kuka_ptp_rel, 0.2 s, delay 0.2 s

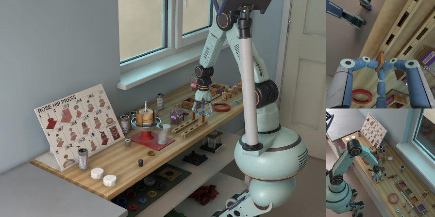R joints 16 19 129 6 23 -21, 333 -101 61, 0 0 -100, 100 0 0, 6, tips 0 -14 132, 8 6 130, -7 6 131. Torso joints 240. Base. Camera -819 1816 1041, 55 -74 -39, -80 -60 1

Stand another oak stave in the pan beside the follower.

PTP_REL {A1 -1.21, A2 -5.34, A3 -0.92, A4 -1.36, A5 6.19, A6 2.63}
GRIP(0.0)
